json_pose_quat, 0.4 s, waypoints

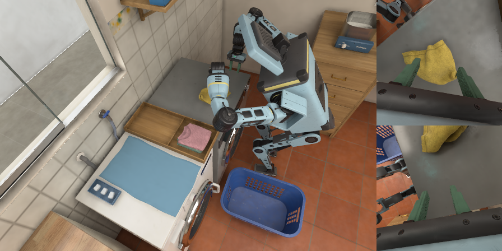R 380 -117 960, 4 22 -97, 97 -24 -1, 43. L 447 124 988, 4 -12 -99, 82 57 -3, 75. Base. Camera 244 1070 2023, 24 -53 -82, -95 -28 -10
{"right": {"position": [0.380, -0.117, 0.960], "rotation": [0.073, -0.781, -0.614, -0.086], "gripper": 0.043}, "left": {"position": [0.447, 0.124, 0.988], "rotation": [0.047, 0.462, 0.885, -0.042], "gripper": 0.075}, "base": [0.000, 0.000, 0.000]}

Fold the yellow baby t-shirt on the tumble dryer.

{"right": {"position": [0.380, -0.074, 0.949], "rotation": [0.071, -0.808, -0.577, -0.098]}, "left": {"position": [0.441, 0.123, 0.967], "rotation": [0.060, 0.580, 0.810, -0.064], "gripper": 0.062}}
